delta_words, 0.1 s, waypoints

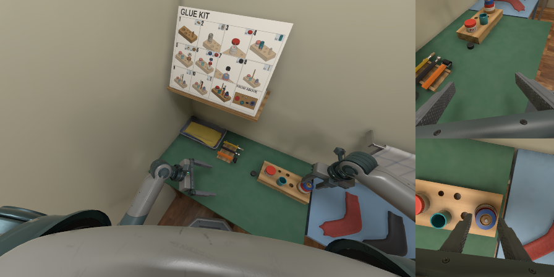R 497 682 223, 5 99 9, 89 0 -46, 54. L 15 680 239, 76 65 7, 10 0 -100, 127. Base. Head 6 54. Camera 800, 0 81 58, 100 0 0

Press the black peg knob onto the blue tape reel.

R left 53 up 4 away 23 ccw 16 close 3 L right 0 B500500500 E500499
